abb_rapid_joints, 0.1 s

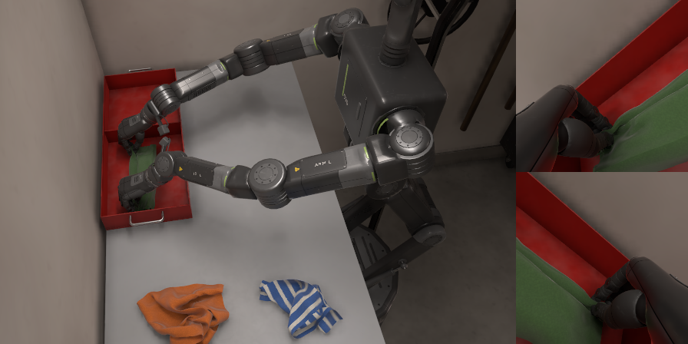R joints 58 26 -59 57 37 -43 30, 690 -222 28, 16 1 -99, 98 7 16, 0, tips 16 41 125, 22 53 126, 2 49 125, -13 47 121, -27 49 109. L joints 71 -4 -90 35 38 -41 59, 692 -23 30, 18 -2 -98, -98 8 -18, 0, tips 16 -39 125, 22 -52 126, 4 -49 126, -13 -47 122, -28 -49 109. Torso joints 359. Base. Camera 488 869 1234, -12 -61 -79, -98 18 0
T_ROB_R: MoveAbsJ [57.9,26.1,-59.0,56.8,36.6,-43.3,29.9], vmax, fine, tool0;
T_ROB_R: g_MoveTo 0.0;
T_ROB_R: Set_thumb [15.7,40.7,124.9];
T_ROB_R: Set_index [22.0,53.0,126.5];
T_ROB_R: Set_middle [2.4,48.7,124.6];
T_ROB_R: Set_ring [-12.9,47.3,121.3];
T_ROB_R: Set_little [-27.1,48.9,109.5];
T_ROB_L: MoveAbsJ [71.5,-4.1,-90.1,34.8,37.7,-41.4,58.6], vmax, fine, tool0;
T_ROB_L: g_MoveTo 0.0;
T_ROB_L: Set_thumb [15.5,-38.7,125.3];
T_ROB_L: Set_index [21.6,-52.1,126.2];
T_ROB_L: Set_middle [4.1,-49.5,126.3];
T_ROB_L: Set_ring [-12.9,-46.8,121.9];
T_ROB_L: Set_little [-27.5,-49.0,109.4];
Set_torso [358.9];
Set_base [0.0,0.0,0.0];

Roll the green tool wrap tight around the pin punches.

T_ROB_R: MoveAbsJ [58.0,26.2,-58.9,57.0,36.7,-43.4,29.8], vmax, fine, tool0;
T_ROB_R: Set_thumb [19.7,75.7,105.9];
T_ROB_R: Set_index [19.1,31.0,116.5];
T_ROB_R: Set_middle [4.4,42.7,120.6];
T_ROB_R: Set_ring [-12.9,50.3,122.3];
T_ROB_R: Set_little [-28.1,51.9,109.5];
T_ROB_L: MoveAbsJ [71.5,-4.3,-90.0,34.4,37.8,-41.3,58.4], vmax, fine, tool0;
T_ROB_L: Set_thumb [19.5,-75.8,105.3];
T_ROB_L: Set_index [18.6,-31.1,116.2];
T_ROB_L: Set_middle [5.1,-40.5,120.3];
T_ROB_L: Set_ring [-12.9,-50.8,121.9];
T_ROB_L: Set_little [-28.6,-52.0,109.4];
